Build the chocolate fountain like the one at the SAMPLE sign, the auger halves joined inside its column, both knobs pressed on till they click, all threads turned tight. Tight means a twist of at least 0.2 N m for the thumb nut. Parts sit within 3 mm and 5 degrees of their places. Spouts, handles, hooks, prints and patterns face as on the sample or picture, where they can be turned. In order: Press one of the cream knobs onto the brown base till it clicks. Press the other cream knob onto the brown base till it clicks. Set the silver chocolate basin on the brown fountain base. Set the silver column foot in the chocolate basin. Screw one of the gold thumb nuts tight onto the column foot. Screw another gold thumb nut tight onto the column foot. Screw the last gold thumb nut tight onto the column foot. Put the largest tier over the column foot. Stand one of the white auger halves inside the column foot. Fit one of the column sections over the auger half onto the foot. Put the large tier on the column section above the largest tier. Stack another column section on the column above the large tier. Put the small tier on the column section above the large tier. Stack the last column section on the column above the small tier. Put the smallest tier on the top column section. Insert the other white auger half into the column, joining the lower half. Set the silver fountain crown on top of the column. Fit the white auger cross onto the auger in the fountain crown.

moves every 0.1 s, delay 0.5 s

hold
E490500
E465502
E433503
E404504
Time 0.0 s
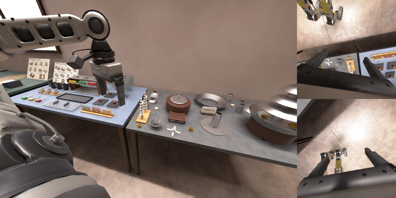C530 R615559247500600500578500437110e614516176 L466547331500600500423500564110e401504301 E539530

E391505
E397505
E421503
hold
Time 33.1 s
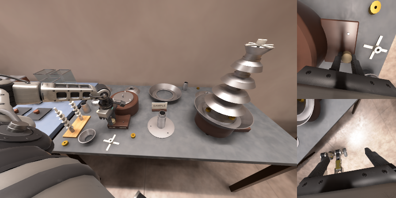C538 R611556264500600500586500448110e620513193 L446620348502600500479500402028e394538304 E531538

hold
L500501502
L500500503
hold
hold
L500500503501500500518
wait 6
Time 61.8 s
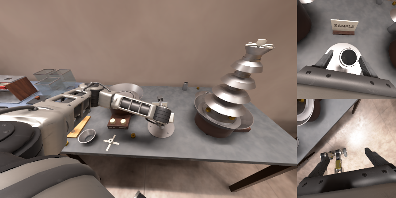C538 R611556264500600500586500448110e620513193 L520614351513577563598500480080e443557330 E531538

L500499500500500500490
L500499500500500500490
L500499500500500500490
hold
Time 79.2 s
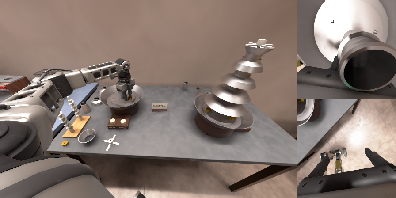C538 R611556264500600500586500448110e620513193 L469600378501600501554499584031e418543325 E531538

L483500507
L491500496
L506500488
L518500485
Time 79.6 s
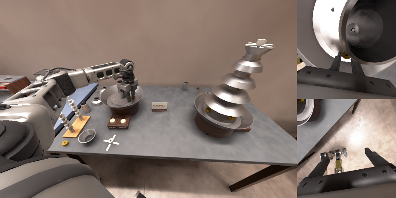C538 R611556264500600500586500448110e620513193 L471600379500600500555501584030e421543327 E531538

L518500490
L508500501
L494500512
L483500514
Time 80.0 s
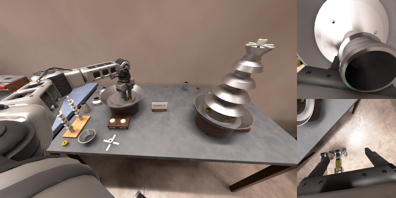C538 R611556264500600500586500448110e620513193 L469600378500600501554499584031e418543325 E531538

L483499507
L491499497
L506500488
L517500485
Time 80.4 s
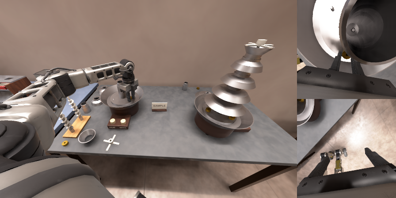C538 R611556264500600500586500448110e620513193 L471600378500600500555501584030e421544326 E531538

L517500490
L508501501
L494501512
L483500514
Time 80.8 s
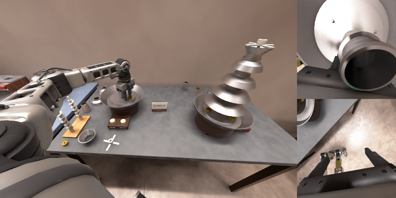C538 R611556264500600500586500448110e620513193 L469600378501600501554499584030e418543325 E531538

L483499507
L491499497
L506500487
L517500485
